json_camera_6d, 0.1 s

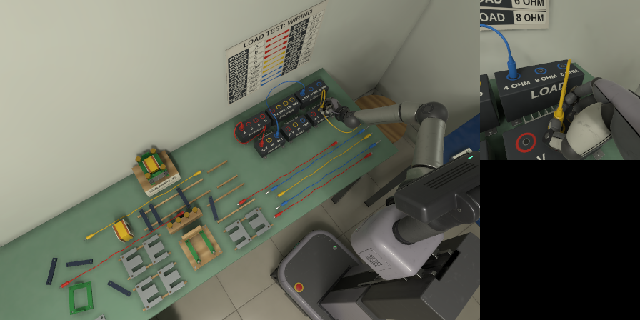R 356 -233 1494, -64 10 76, 32 -87 38, 1, tips 15 28 89, 16 47 91, 5 36 61, -8 34 54. Base. Camera 1329, 1 -40 -92
{"arm": {"position": [0.356, -0.233, 1.494], "rotation": [-0.698, -0.487, -0.524, 0.320, -0.868, 0.381], "gripper": 0.001, "thumb": [0.015, 0.028, 0.089], "index": [0.016, 0.047, 0.091], "middle": [0.005, 0.036, 0.061], "ring": [-0.008, 0.034, 0.054]}, "base": [0.000, 0.000, 0.000]}

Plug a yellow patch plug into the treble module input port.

{"arm": {"position": [0.355, -0.233, 1.492], "rotation": [-0.698, -0.486, -0.526, 0.320, -0.869, 0.379], "gripper": 0.000, "thumb": [0.017, 0.044, 0.081], "index": [0.019, 0.032, 0.081], "middle": [0.005, 0.036, 0.058], "ring": [-0.008, 0.034, 0.053]}, "base": [0.000, 0.000, 0.000]}
